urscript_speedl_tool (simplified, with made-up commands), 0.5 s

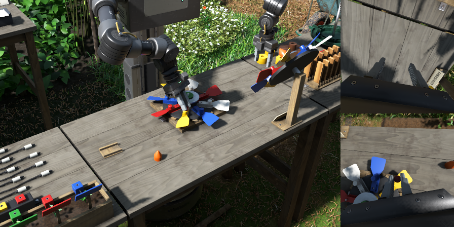R 65 995 1405, 41 86 -29, -58 0 -82, 18. L 438 969 1734, 0 100 -1, 61 0 -80, 64. Base. Camera 1119, 0 59 81, 100 0 0

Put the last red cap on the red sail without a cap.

right: speedl(in_tool([-0.038, -0.270, -0.023, 0.22, 0.00, -0.39]), a=5)
right: rq_move(254)
left: speedl(in_tool([0.001, 0.001, 0.008, 0.00, 0.00, 0.00]), a=5)
left: rq_move(106)
set_base([0.000, 0.000, 0.000])
